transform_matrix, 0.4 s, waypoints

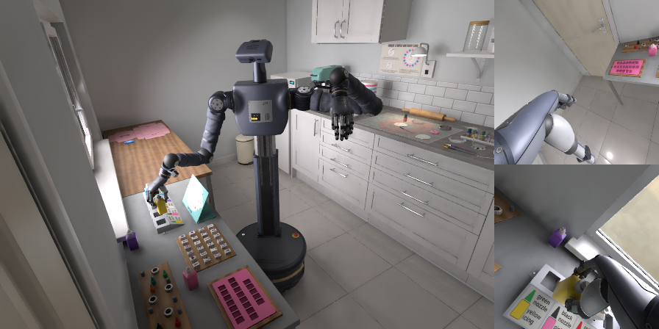R 445 -499 123, -1 0 -100, 61 -80 -1, 37, tips 14 18 125, 24 70 126, 7 70 125, -10 42 56, -22 42 51. L 466 324 474, 0 0 -100, -100 0 0, 96, tips 15 12 123, 21 -106 124, 4 -106 125, -13 -107 122, -28 -104 102. Base. Camera 1537 117 860, -89 -13 -44, -11 99 -7
right matrix: 0.795 0.606 -0.006 0.445 0.606 -0.795 0.003 -0.499 -0.003 -0.006 -1.000 0.123; gripper: 0.037; thumb: 0.014 0.018 0.125; index: 0.024 0.070 0.126; middle: 0.007 0.070 0.125; ring: -0.010 0.042 0.056; little: -0.022 0.042 0.051
left matrix: 0.001 -1.000 0.000 0.466 -1.000 -0.001 0.001 0.324 -0.001 0.000 -1.000 0.474; gripper: 0.096; thumb: 0.015 0.012 0.123; index: 0.021 -0.106 0.124; middle: 0.004 -0.106 0.125; ring: -0.013 -0.107 0.122; little: -0.028 -0.104 0.102
base: 0.000 0.000 0.000

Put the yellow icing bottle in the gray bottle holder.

right matrix: 0.822 0.569 0.002 0.485 0.569 -0.822 -0.001 -0.494 0.001 0.002 -1.000 0.113; gripper: 0.022; thumb: 0.016 0.033 0.121; index: 0.023 0.063 0.124; middle: 0.006 0.062 0.122; ring: -0.011 0.042 0.057
left matrix: 0.000 -1.000 0.000 0.465 -1.000 0.000 0.000 0.324 0.000 0.000 -1.000 0.473
base: 0.000 0.000 0.001
